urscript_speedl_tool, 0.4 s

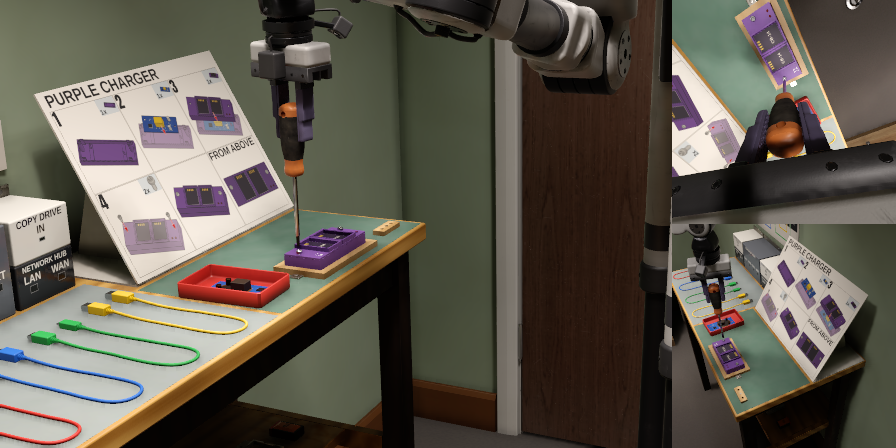R -72 315 1509, 0 100 1, 72 1 -69, 32. Camera 518, -1 29 96, 100 5 0

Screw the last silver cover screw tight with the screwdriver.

speedl(in_tool([-0.005, -0.011, 0.001, -0.01, 0.00, -2.22]), a=5)
rq_move(205)
